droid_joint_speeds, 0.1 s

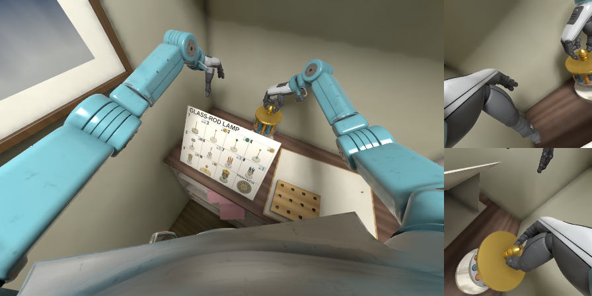R joints 52 30 -23 60 61 -74 -40, 600 -303 250, 0 0 -100, 74 67 0, 13, tips 15 27 124, 15 66 126, 7 44 74. L joints 76 -7 -48 40 47 -57 0, 656 -57 355, 10 -11 -99, -80 58 -15, 96, tips 15 12 123, 21 -106 124, 4 -106 125. Torso joints 456. Base. Camera 100 -10 702, 57 -8 -82, -14 -99 0

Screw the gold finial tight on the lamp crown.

[-0.06, 0.01, 0.02, 0.08, -0.07, 0.06, 0.16, 0.89, 0.000, -0.039, 0.001, 0.000, -0.031, 0.001, 0.000, 0.000, 0.000, 0.02, -0.02, 0.01, -0.07, 0.02, 0.02, -0.04, 0.00, 0.000, 0.000, 0.000, 0.000, 0.000, 0.000, 0.000, 0.000, 0.000, 0.000, 0.000, 0.000, 0.00]
